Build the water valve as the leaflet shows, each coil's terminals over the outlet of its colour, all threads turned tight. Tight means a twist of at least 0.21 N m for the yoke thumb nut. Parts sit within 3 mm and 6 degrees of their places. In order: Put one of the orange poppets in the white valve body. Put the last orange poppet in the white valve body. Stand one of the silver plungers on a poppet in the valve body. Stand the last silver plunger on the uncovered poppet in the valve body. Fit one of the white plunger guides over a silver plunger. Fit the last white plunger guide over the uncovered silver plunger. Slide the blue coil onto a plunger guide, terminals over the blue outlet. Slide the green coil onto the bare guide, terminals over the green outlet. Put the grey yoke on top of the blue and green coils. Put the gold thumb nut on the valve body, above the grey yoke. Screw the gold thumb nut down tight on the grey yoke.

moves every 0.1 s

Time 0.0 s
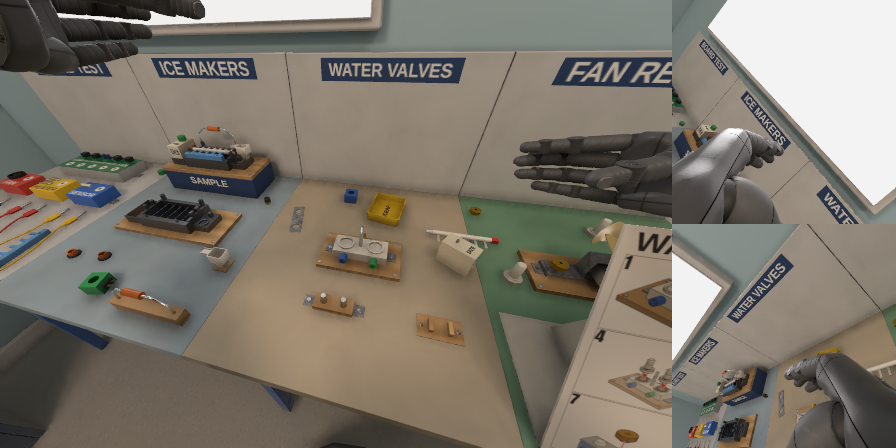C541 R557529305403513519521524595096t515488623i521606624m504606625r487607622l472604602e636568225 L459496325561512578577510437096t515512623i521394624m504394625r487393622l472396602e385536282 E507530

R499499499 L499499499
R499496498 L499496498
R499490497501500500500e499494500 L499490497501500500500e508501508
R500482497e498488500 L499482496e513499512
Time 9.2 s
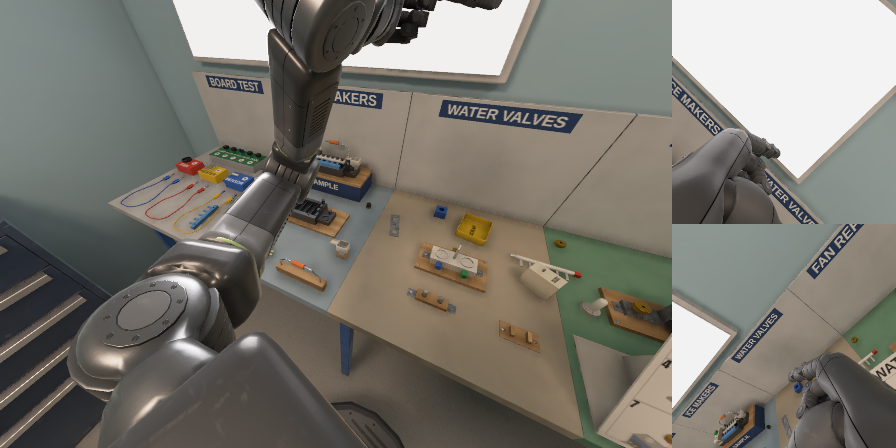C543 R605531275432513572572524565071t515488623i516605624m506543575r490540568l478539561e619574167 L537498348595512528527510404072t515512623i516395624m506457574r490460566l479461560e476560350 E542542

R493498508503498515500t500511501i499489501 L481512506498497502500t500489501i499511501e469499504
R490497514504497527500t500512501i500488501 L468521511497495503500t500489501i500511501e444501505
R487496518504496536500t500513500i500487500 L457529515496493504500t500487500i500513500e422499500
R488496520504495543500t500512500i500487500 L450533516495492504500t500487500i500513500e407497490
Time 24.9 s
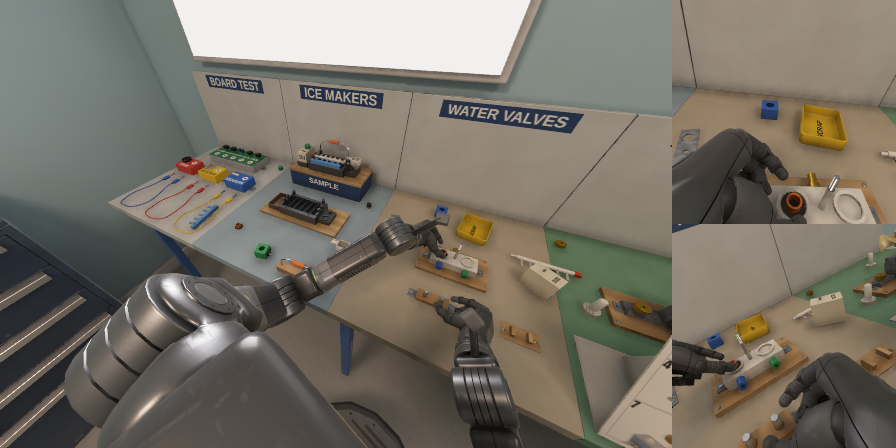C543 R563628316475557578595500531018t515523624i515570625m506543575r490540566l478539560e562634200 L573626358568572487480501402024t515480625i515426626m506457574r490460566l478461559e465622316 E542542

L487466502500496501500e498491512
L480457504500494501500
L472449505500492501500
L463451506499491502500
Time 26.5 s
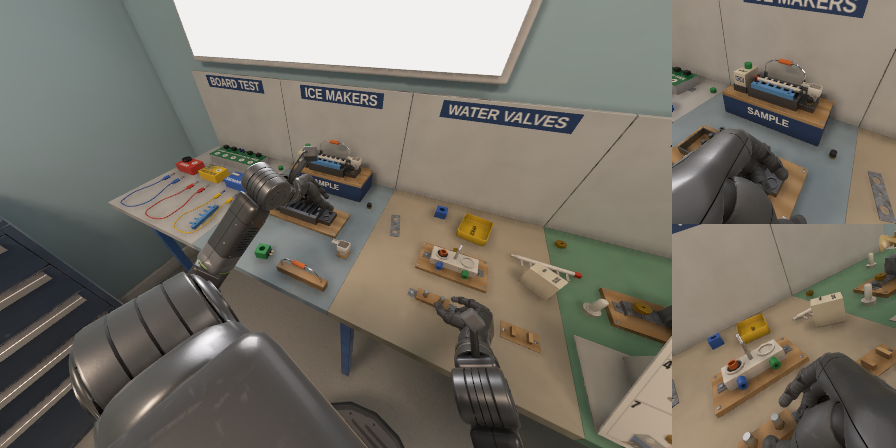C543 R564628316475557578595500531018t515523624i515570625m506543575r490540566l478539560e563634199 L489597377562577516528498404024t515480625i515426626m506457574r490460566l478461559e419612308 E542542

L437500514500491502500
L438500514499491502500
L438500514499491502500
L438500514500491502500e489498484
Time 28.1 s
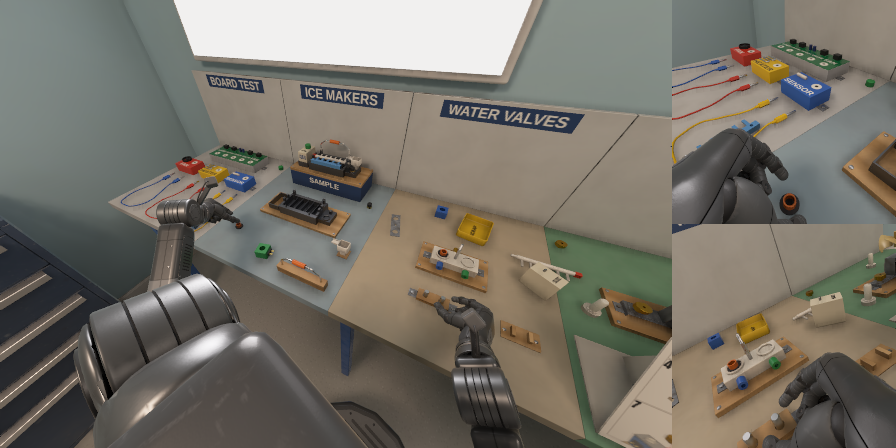C543 R564628316475557578595500531018t515523624i515570625m506543575r490540566l478539560e563634199 L409627394543582539568499426024t515480625i515426626m506457574r490460566l478461559e414619285 E542542

hold
L502501500
hold
hold
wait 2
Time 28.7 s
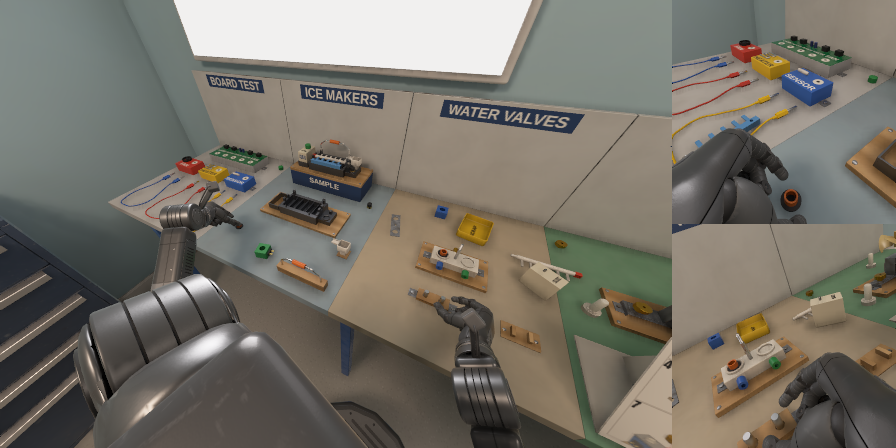C543 R564628316475557578595500531018t515523624i515570625m506543575r490540566l478539560e563634200 L409630394543582539568499426024t515480625i515426626m506457574r490460566l478461559e415620285 E542542

hold
L502498501
hold
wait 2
L500502502501499501500t500498500i500503500
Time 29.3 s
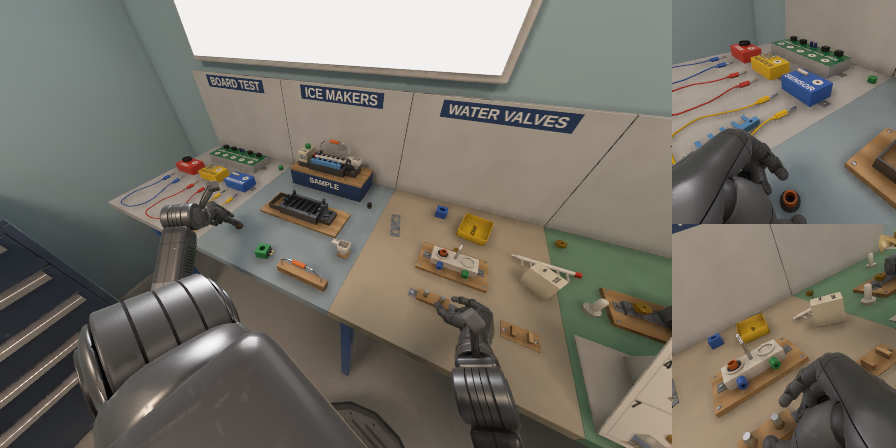C543 R564628316475557578595500531018t515523624i515570625m506543575r490540566l478539560e563634199 L409629395543582539568499426024t515480625i515426626m506457574r490460566l478461559e415620285 E542542

L499506504t500495499i500506499
L498508505t500498500i500503500
L497508506t500498500i500503500
L498511506t501493499i501507499m500500498r500500499l501500499
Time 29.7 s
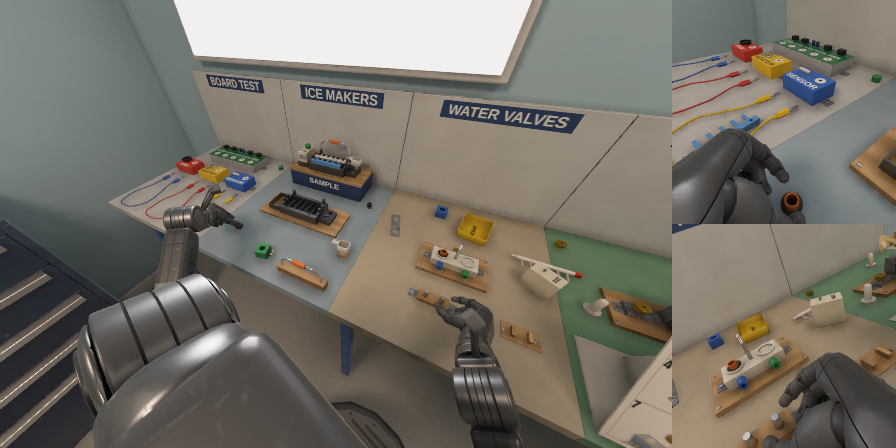C543 R564628316475557578595500531018t515523624i515570625m506543575r490540566l478539560e563634200 L408633397542582540568500427019t515477624i515430626m506457574r490460566l478461559e416620286 E542542

L500514505t500499500i500502500m500500501r500500501l501500500
L502514503t500494499i500506499m500500499r500500499
L503511502t499502500i499497500m500500501r500500501l500500501
L502505501
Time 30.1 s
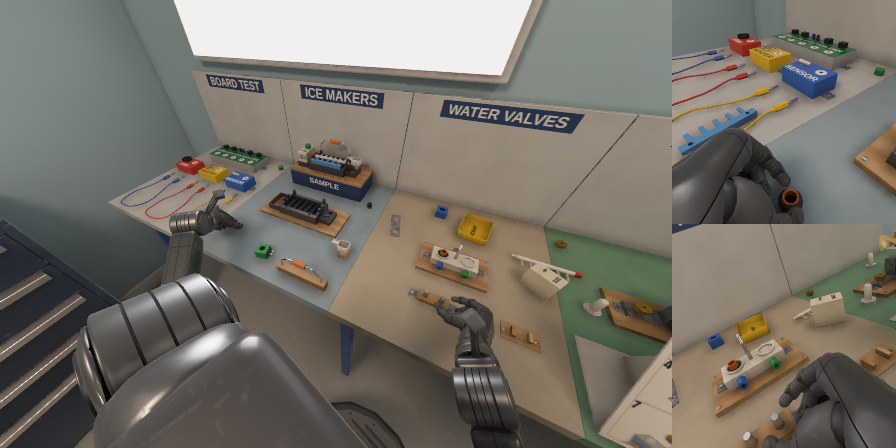C543 R564628316475557578595500531018t515523624i515570625m506543575r490540566l478539560e563634199 L408639398542582540568500427012t515472624i515435625m506457573r490460566l479461559e418621286 E542542

Lt500503501
L501499500
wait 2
Lt500494500i500503501
Lt500493500
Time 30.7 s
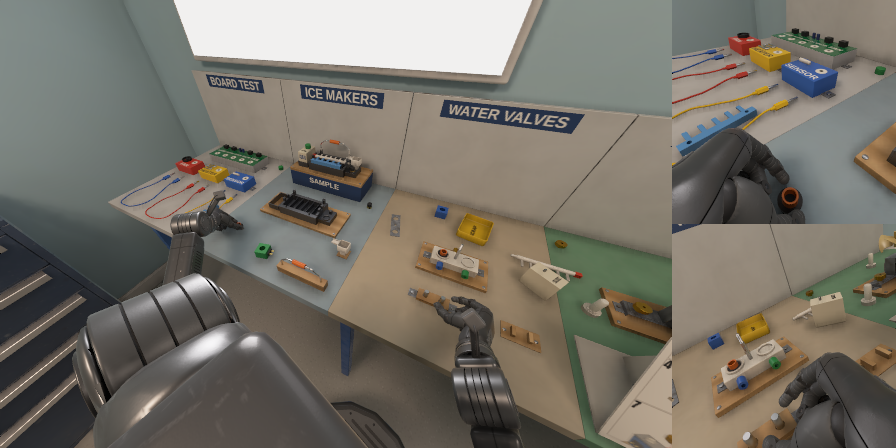C543 R564628316475557578595500531018t515523624i515570625m506543575r490540566l478539560e563634199 L408639398542582540568501427016t515475625i515431625m506457574r490460566l479461560e418621286 E542542

Li500504500
Lt500495500i501507500
Lt500495500i501507500
Lt500495500
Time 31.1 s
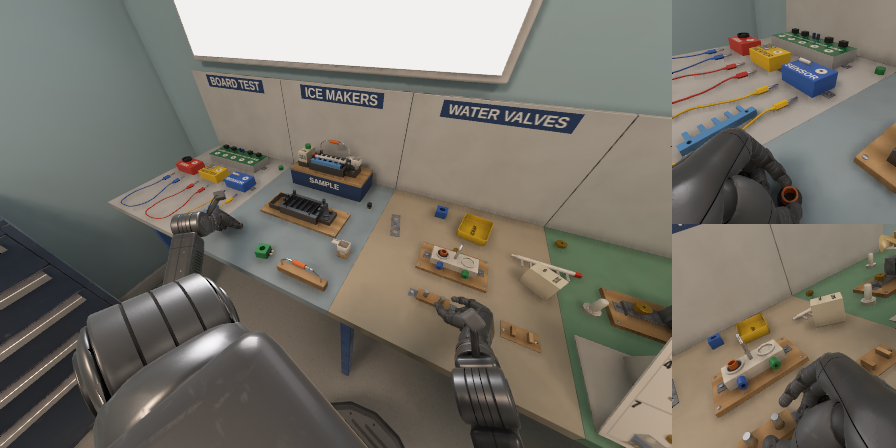C543 R564628316475557578595500531018t515523624i515570625m506543575r490540566l478539560e563634199 L408639398542582540568501427007t515468625i516437626m506457574r490460566l479461560e418621286 E542542

Lt500497499i500504499
Lt501492497i501509497m500500499r500500498l500500498
Lt501487495i502514495m500500497r500500497l501500497
Lt501485495i502515495
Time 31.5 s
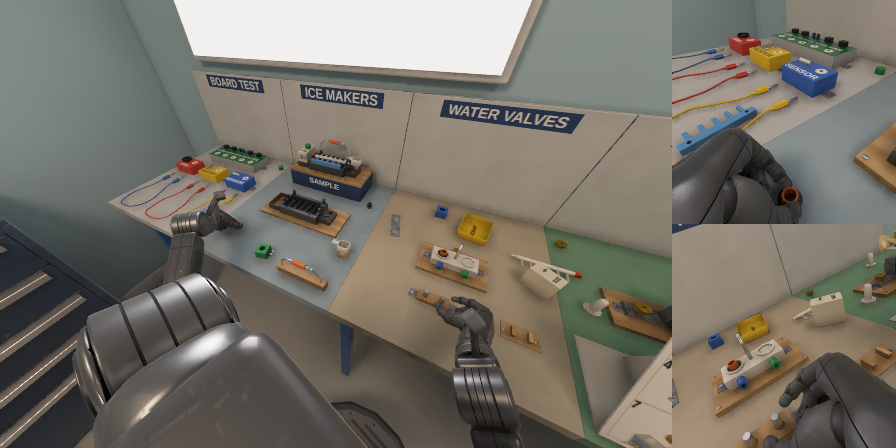C543 R564628316475557578595500531018t515523624i515570625m506543575r490540566l478539560e563634199 L408639398542582540568501427004t515467625i516439626m506457573r490460565l479461559e418621286 E542542

L501497500t501484495m500500497r500500497l501499497
L501495500m500500497r500500497
L501492500t502485495m500500497l500500498
L502489500m500500497r500500497l500500498
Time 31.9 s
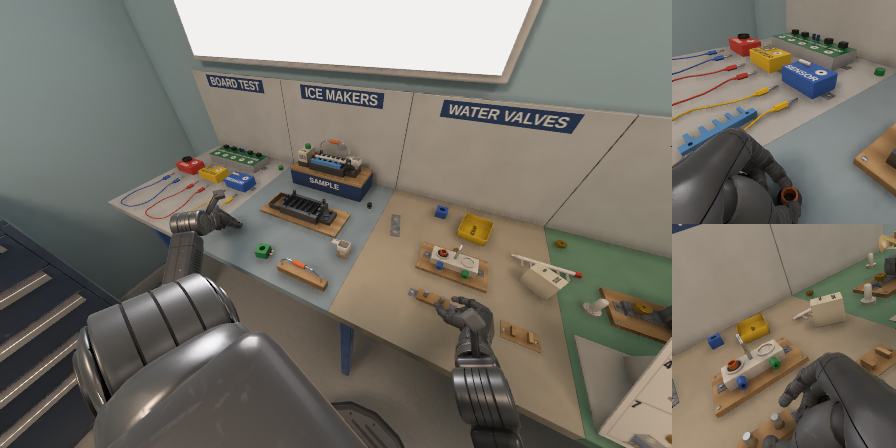C543 R564628316475557578595500531018t515523624i515570625m506543575r490540566l478539560e563634199 L408638398542582540568501427004t515466624i515439626m506456570r490460562l479460555e417621286 E542542

L505481499500502500500
L511470498500505500500i503515495m500500497r500500497l500499498
L518458497500509500500
L523448495499512500500e481482511
